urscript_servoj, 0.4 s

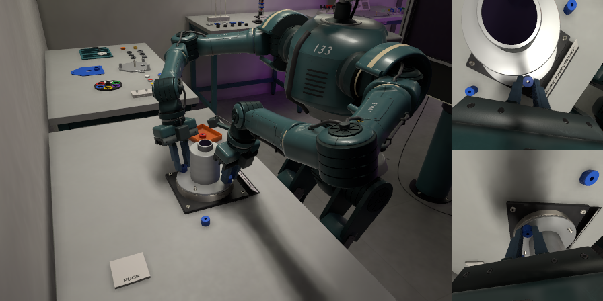R joints 82 33 -93 98 -87 72 -43, 442 -58 56, -8 27 -96, -96 -29 -1, 21. L joints 88 35 -103 125 -105 64 20, 346 41 55, 8 -27 -96, -95 -30 1, 20. Torso joints 401. Base. Camera 676 739 593, -36 -78 -51, -91 40 2
servoj([1.4359, 0.5696, -1.6183, 1.7160, -1.5105, 1.2503, -0.7543]) # right
rq_move(207) # right
servoj([1.5418, 0.6144, -1.8018, 2.1820, -1.8262, 1.1111, 0.3475]) # left
rq_move(208) # left
set_torso([0.401])
set_base([0.000, 0.000, 0.0000])

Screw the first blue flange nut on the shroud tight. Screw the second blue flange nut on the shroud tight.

servoj([1.4337, 0.6024, -1.6283, 1.7885, -1.5951, 1.1928, -0.4320]) # right
rq_move(172) # right
servoj([1.5537, 0.6166, -1.8129, 2.1284, -1.7058, 1.0727, -0.0212]) # left
rq_move(173) # left
set_torso([0.403])
